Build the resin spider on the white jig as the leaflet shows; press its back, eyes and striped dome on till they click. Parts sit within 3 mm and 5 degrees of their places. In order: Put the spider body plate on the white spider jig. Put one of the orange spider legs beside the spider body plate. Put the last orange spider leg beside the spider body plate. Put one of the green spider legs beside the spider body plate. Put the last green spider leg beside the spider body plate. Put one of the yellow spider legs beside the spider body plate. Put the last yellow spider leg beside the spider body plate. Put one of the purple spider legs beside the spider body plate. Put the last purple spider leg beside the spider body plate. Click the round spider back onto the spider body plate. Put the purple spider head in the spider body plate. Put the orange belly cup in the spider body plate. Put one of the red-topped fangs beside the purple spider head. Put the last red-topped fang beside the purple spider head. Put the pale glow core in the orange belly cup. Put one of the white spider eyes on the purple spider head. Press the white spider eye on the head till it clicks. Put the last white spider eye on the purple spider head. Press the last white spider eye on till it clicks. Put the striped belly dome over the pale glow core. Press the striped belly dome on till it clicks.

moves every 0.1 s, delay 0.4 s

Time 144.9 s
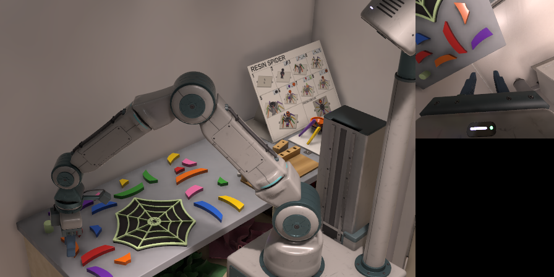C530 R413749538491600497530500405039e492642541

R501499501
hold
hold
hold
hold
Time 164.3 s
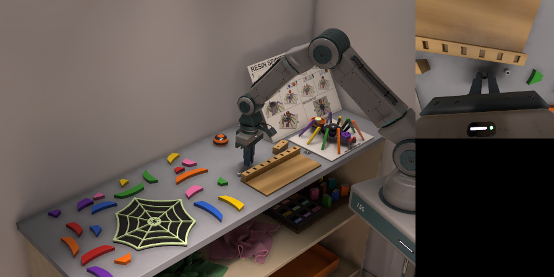C530 R541772682501600500441500419013e590652643

R554489527500534499500
R553489525500535499500
R553489523500535500500
R554489523500535500500
R555489521499535500500
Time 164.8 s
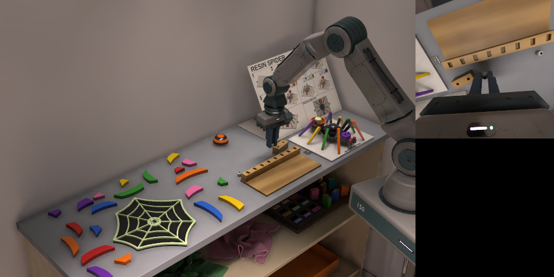C530 R563763698500600500411500454013e601644646

R555489520499535500500
R557489519500534500500
R558488517500532499500
R557489513500529499500
R554491509500525499500
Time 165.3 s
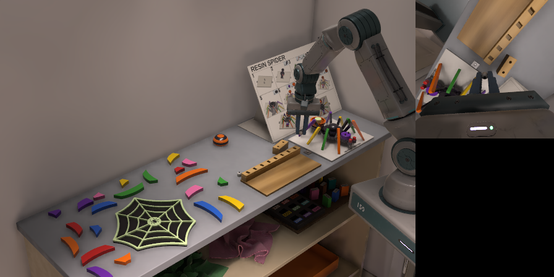C530 R591758709500600499401500514013e610639647

R548497506500520500500
R541505503500515500500
R525515502500510500500e508505512
R511521501500506499500e502508513
R502519500e498508511
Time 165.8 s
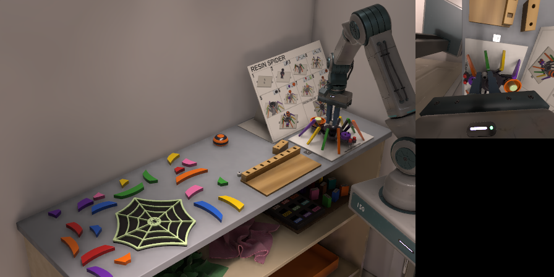C530 R619752716500600500422500563013e618636649

R500513500500501500500e497505508
R500506500
R500503500
hold
hold
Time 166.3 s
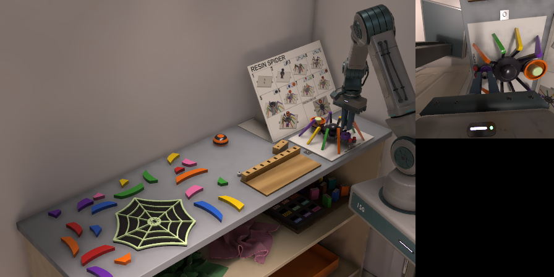C530 R631759717500600499434501575013e621639655

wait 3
R500501500
R501503500501500500500
R501505500
R500505500
R499504500
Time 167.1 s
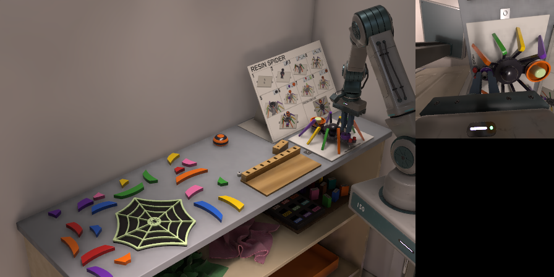C530 R631761717500600499434500575013e621640656

R500504500
R500504500
R500503500
R500502500
hold
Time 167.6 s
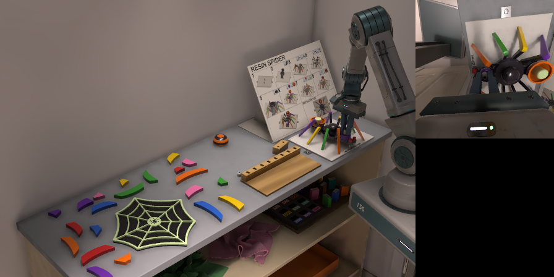C530 R631763717500600500434500575013e621640657

hold
hold
R500500500500500499538
hold
R500500500500500500500
hold
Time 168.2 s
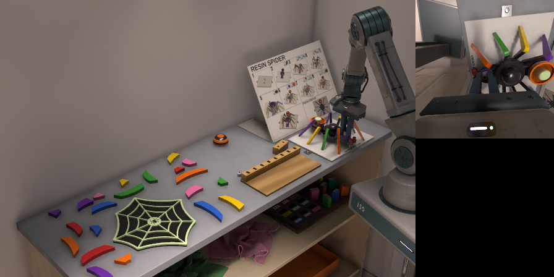C530 R631764717500600500434500575013e621641658

R500497500
R500491499
R497485503500502500500
R494483509501506501500
R490487515502509501500
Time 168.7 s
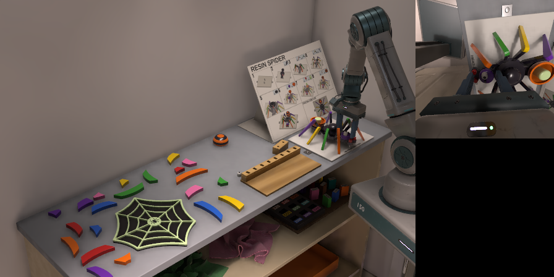C530 R631764717500600500434500575051e620641658

R490494516502510501500
R492501512502508501500
R496506507
R499508502501502500500
R500508500500501500500
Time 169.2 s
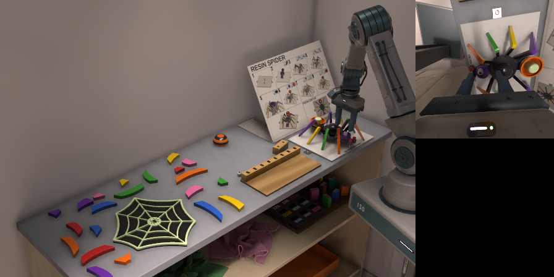C530 R629758720499600502440498580051e620639655

R500507499
R500507500
R500507500
R500509501
R500511501
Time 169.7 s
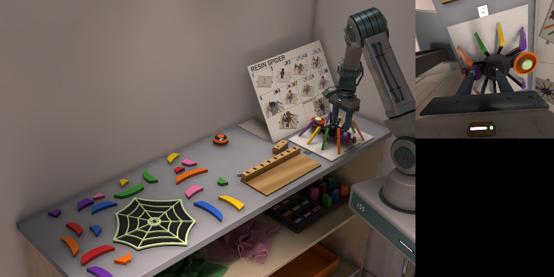C530 R627760723499600503446497584051e618642657

R500512500
R500513500
hold
R500512500
R500509500
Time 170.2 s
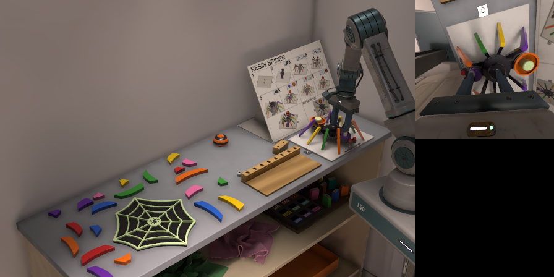C530 R627761724499600503447497584051e617643658

R500505500
R500502500
R500498500
R500496500
R500495500
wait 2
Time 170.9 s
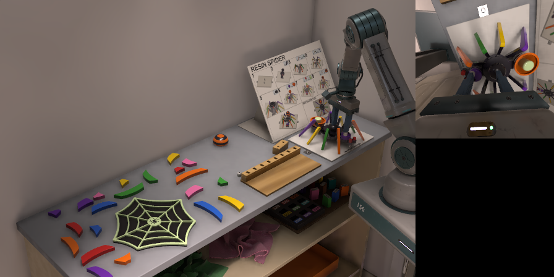C530 R627761724499600503447497584052e617643658

hold
R500492500500498500475
R496484500500496500500
R481483501500493500500
R464489502500490500500
